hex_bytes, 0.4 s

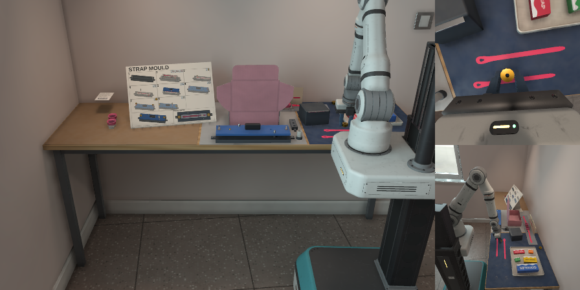R 574 783 1743, 3 97 25, 100 -1 -8, 29. Base. Camera 839, -1 45 89, 100 1 0

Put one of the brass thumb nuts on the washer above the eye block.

7E460C75285875E6BBD6C800800800
